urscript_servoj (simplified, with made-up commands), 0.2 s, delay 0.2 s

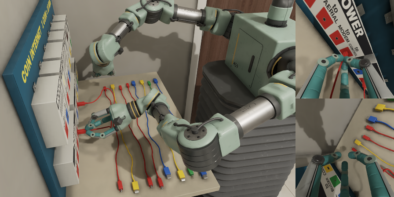R joints 105 11 -126 67 128 -122 -2, 609 -260 976, 6 -70 -71, -5 71 -70, 21, tips 0 -19 147, 16 9 146, -16 9 146. L joints 77 24 -98 105 34 -101 -51, 661 86 949, 94 7 -33, 32 2 95, 0, tips 0 3 144, 9 -6 146, -8 -5 146. Torso joints 341. Base. Camera 556 709 1504, -12 -80 -58, -99 15 0
right: servoj([1.8290, 0.1915, -2.2005, 1.1775, 2.2349, -2.1333, -0.0324])
right: rq_move(217)
right: set_thumb([0.000, -0.019, 0.147])
right: set_index([0.016, 0.009, 0.146])
right: set_middle([-0.016, 0.009, 0.146])
left: servoj([1.3379, 0.4189, -1.7099, 1.8249, 0.5952, -1.7602, -0.8836])
left: rq_move(255)
left: set_thumb([0.000, 0.003, 0.144])
left: set_index([0.009, -0.006, 0.146])
left: set_middle([-0.008, -0.005, 0.146])
set_torso([0.341])
set_base([0.000, 0.000, 0.0000])

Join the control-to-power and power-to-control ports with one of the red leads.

right: servoj([1.8245, 0.1885, -2.1990, 1.1676, 2.2333, -2.1339, -0.0380])
right: rq_move(216)
right: set_thumb([0.000, -0.019, 0.146])
right: set_index([0.017, 0.010, 0.146])
left: servoj([1.3275, 0.4126, -1.7041, 1.8221, 0.5871, -1.7858, -0.8722])
left: set_thumb([0.000, 0.006, 0.145])
left: set_index([0.003, -0.002, 0.143])
left: set_middle([-0.001, -0.001, 0.143])
set_base([0.000, 0.000, 0.0002])
